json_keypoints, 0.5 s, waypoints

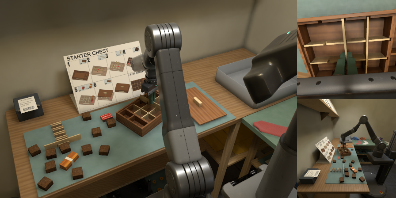R 605 -181 925, 0 -1 -100, -34 94 -1, 3. Base. Camera -312 363 1741, 69 -40 -60, -48 -88 2
{"arm": {"points": [604.6, -179.9, 1044.9, 608.4, -191.4, 925.0, 600.7, -169.8, 924.9]}, "base": [0.0, 0.0, 0.000]}

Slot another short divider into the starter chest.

{"arm": {"points": [604.4, -179.9, 1014.8, 607.8, -190.1, 894.9, 601.1, -171.2, 894.8]}}
